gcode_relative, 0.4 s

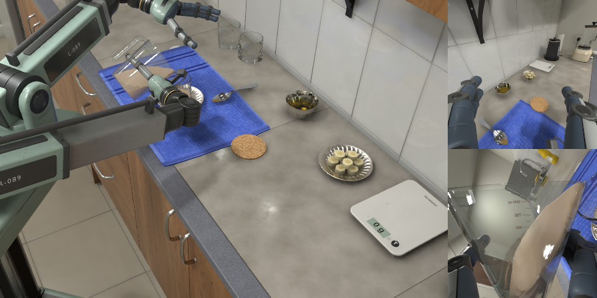R 206 530 1045, -78 63 -4, 32 35 -88, 106, tips 0 -63 146, 12 62 147, -12 59 147. L 382 558 1196, 95 -9 -29, -12 -99 -8, 126, tips 0 75 145, 12 -74 147, -12 -74 147. Camera 732 -617 1864, -18 73 -67, 97 25 2

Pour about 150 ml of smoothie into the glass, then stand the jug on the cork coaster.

T1 G91 G1 X1.5 Y1.6 Z2.6 A-2.0 B2.0 C0.0 S91.5
